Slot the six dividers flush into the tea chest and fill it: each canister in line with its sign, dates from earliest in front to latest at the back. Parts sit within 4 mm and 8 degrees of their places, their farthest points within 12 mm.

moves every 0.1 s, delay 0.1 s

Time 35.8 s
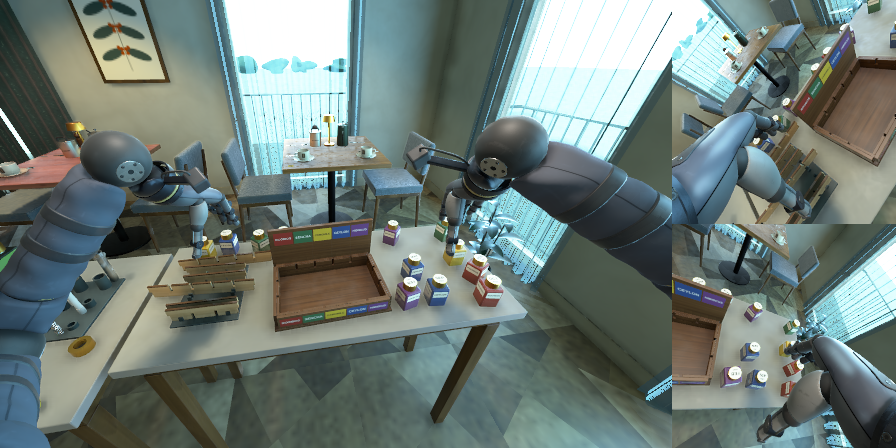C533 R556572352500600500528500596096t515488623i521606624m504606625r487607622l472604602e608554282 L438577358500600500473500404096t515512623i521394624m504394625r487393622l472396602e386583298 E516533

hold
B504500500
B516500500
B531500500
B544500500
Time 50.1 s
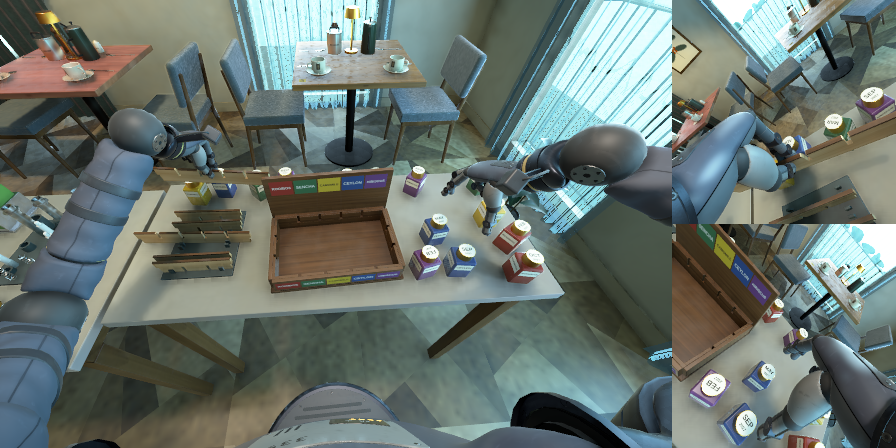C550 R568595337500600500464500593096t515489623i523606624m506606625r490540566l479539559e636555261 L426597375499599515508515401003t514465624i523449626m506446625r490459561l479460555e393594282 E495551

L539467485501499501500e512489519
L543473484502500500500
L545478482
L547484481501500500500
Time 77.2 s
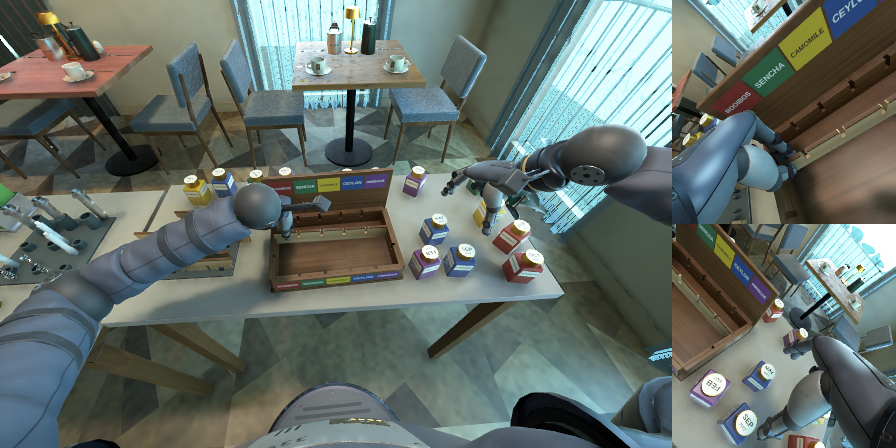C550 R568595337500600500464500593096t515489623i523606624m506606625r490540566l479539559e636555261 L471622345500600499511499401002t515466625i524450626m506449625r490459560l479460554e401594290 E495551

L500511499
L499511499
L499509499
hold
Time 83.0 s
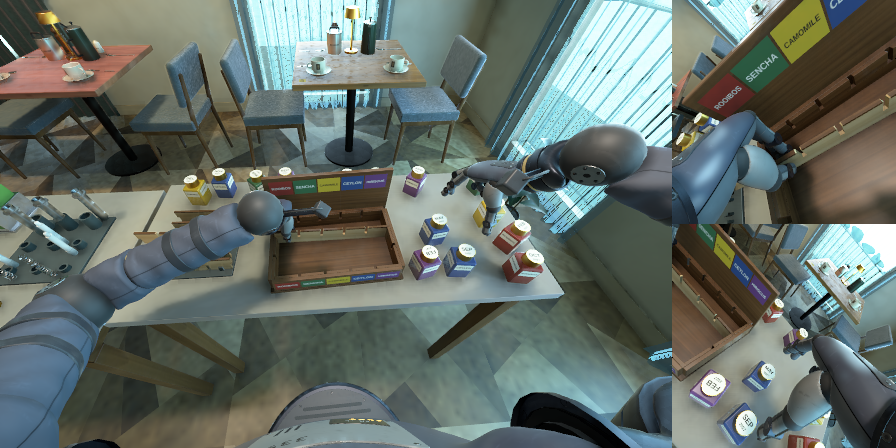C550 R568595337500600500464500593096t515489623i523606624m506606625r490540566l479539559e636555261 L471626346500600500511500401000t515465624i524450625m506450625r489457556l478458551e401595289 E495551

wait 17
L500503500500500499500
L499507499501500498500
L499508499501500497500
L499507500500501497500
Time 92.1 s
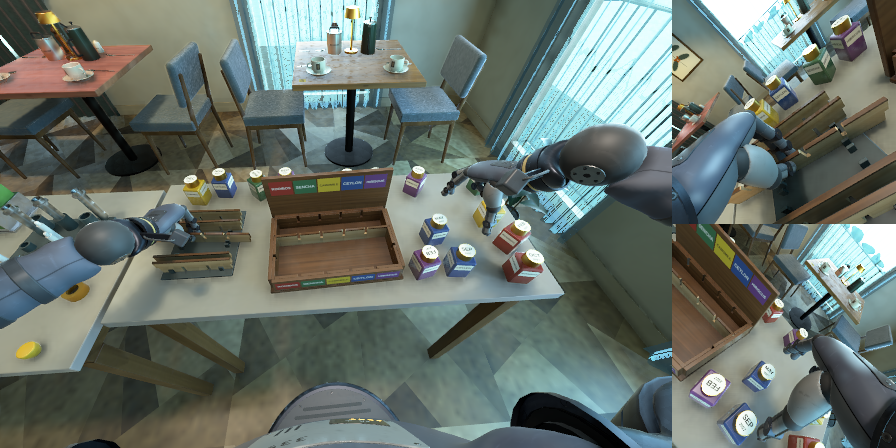C550 R568595337500600500464500593096t515489623i523606624m506606625r490540566l479539559e636555261 L411625347500598522500522402002t515463625i524447626m507446625r490459561l479459555e365573246 E495551

L513470498501499500500
L524465496e500495509
L536467494500499500500
L545474493500498500500
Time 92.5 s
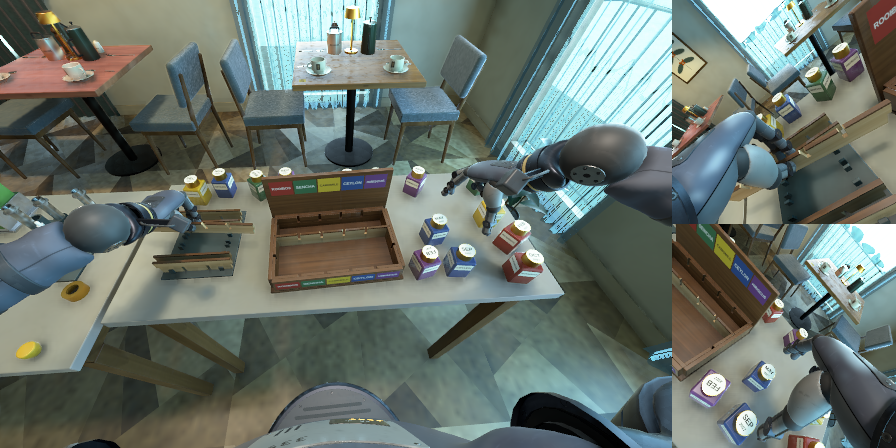C550 R568595337500600500464500593096t515489623i523606624m506606625r490540566l479539559e636555261 L418613346499597523501523403002t515463625i524447626m507446625r490459561l479459555e365571248 E495551

L551482492
L553487492501499500500
L553492491500499500500
L553495491500498500500e531522544
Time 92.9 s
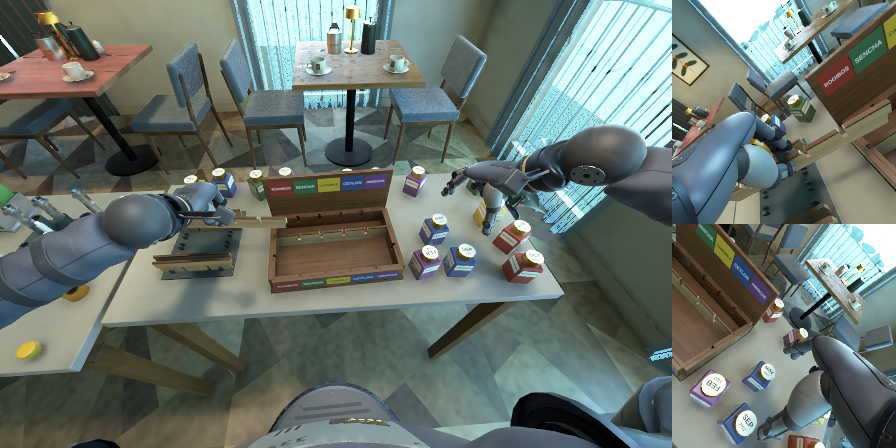C550 R568595337500600500464500593096t515489623i523606624m506606625r490540566l479539559e636555261 L443606341499597524504524403002t515463625i524447626m507446625r490459561l479459555e375582267 E495551

L554498492e538521545
L555501492500499500500e543521543
L554503491500499500500e547519539
L553504491501499500500e550517534
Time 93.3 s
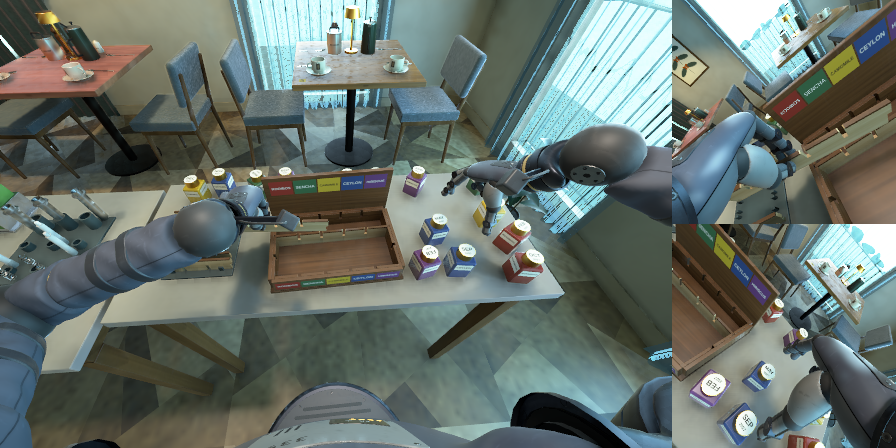C550 R568595337500600500464500593096t515489623i523606624m506605625r490540566l479539559e636555261 L464606338499597524506524403002t515463625i524447626m507446625r490459561l479459555e388589281 E495551

L553505491501499500500e553515530
L553508491500498501500e555513527
L551509492e553511521
L546509493501499500500e547509514
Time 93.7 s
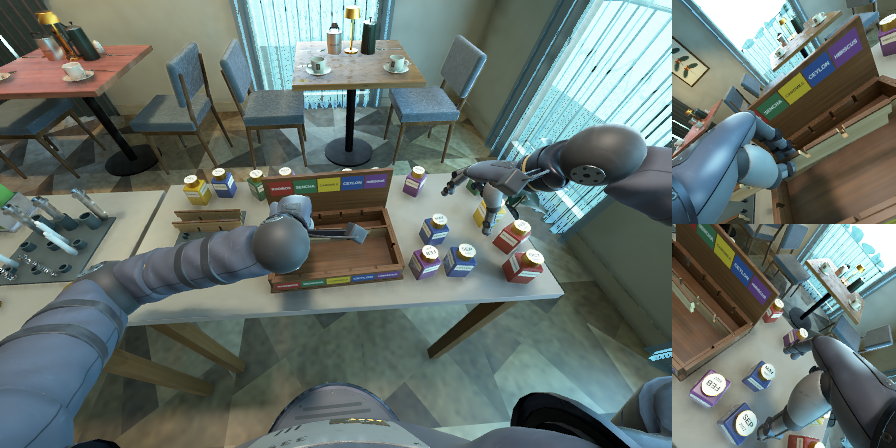C550 R568595337500600500464500593096t515489623i523606624m506606625r490540566l479539559e636555261 L489609334497597525508525404002t515463625i524447626m507446625r490459561l479459555e417596297 E495551

L535510494501498499500e536507508
L523509495
L511505498
L503502499500500500500
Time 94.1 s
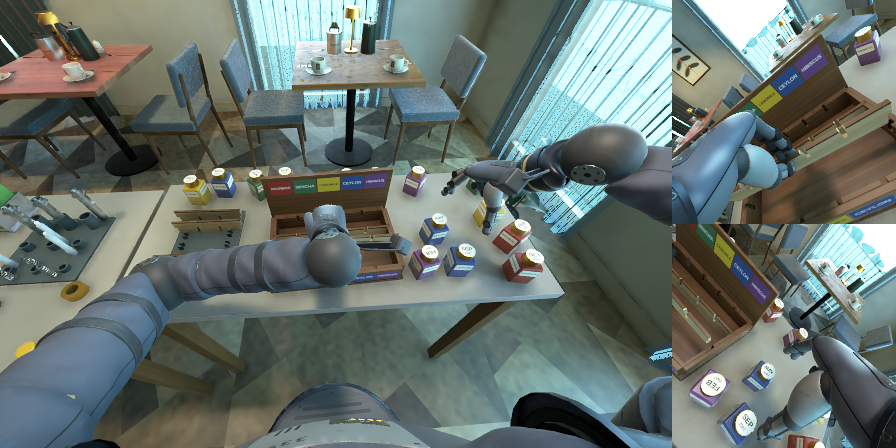C550 R568595337500600500464500593096t515489623i523606624m506606625r490540566l479539559e636555261 L500612332498597526510526404002t515463625i524447626m507446625r490459561l479459555e428599299 E495551

L500500500
hold
hold
hold
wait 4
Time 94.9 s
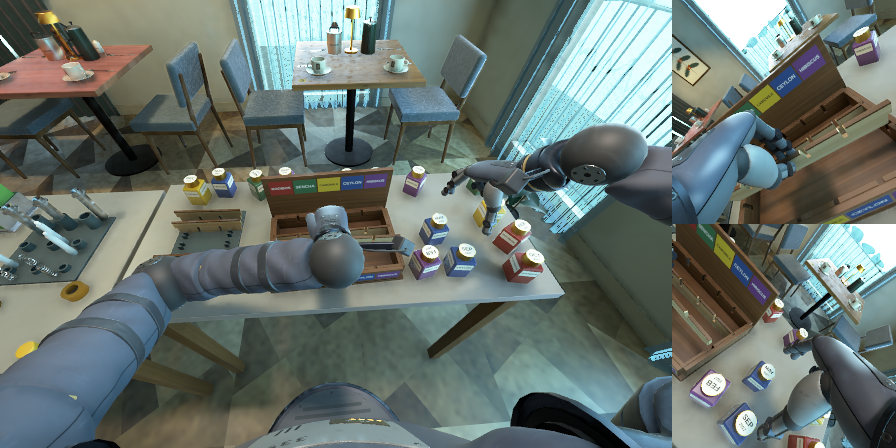C550 R568595337500600500464500593096t515489623i523606624m506605625r490540566l479539559e636555261 L500612332497597526510526404002t515463625i524447626m507446625r490459561l479459555e428599299 E495551

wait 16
L499501500503499498500
L499503501506497496500
L498504501507497495500
L498505501507497495500
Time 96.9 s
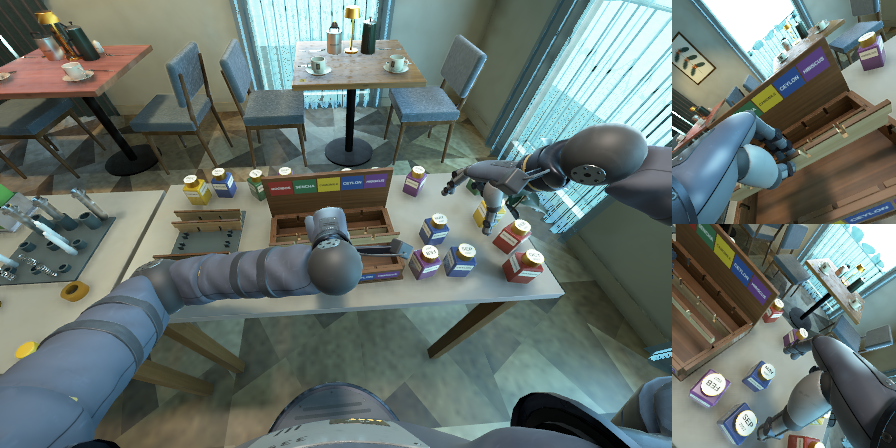C550 R568595337500600500464500593096t515489623i523606624m506606625r490540566l479539559e636555261 L500613332500595531514531406002t515463625i524447626m507446625r490459561l479459555e427600298 E495551

L499508501504498496500
L499511500501500497500
L498509500
L497506499
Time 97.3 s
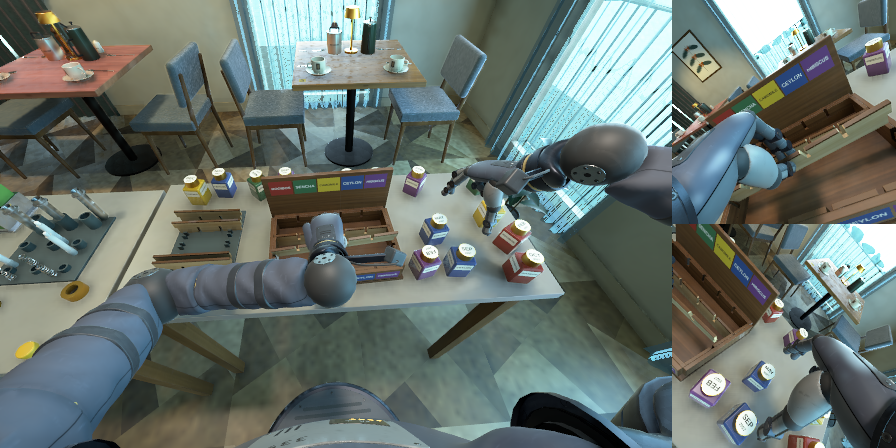C550 R568595337500600500464500593096t515489623i523606624m506606625r490540566l479539559e636555261 L500617333505593536517535408002t515463625i524447626m507446625r490459561l479459555e424603294 E495551

L499505499500500501500
L500506500500500503500
L501506500500500505500
L501506500500499505500
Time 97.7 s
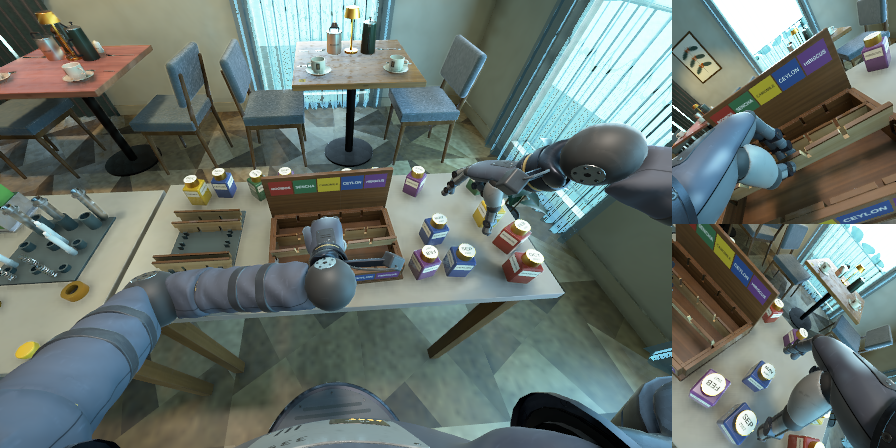C550 R568595337500600500464500593096t515489623i523606624m506605625r490540566l479539559e636555261 L500619333501593536516535408002t515463625i524447626m507446625r490459561l479459555e424603294 E495551

L501505501499499504500
L501504500499500503500
L500503500
L500502500500500501500
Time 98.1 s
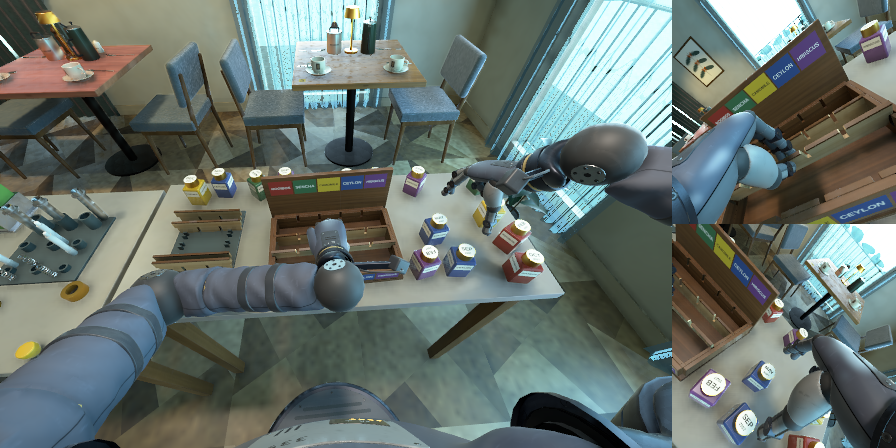C550 R568595337500600500464500593096t515489623i523606624m506606625r490540566l479539559e636555261 L500621333497594535515535408002t515463625i524447626m507446625r490459561l479459555e426603295 E495551

L500501499
L500500498
L500500498497500500500
L500500500494500499500e500497502
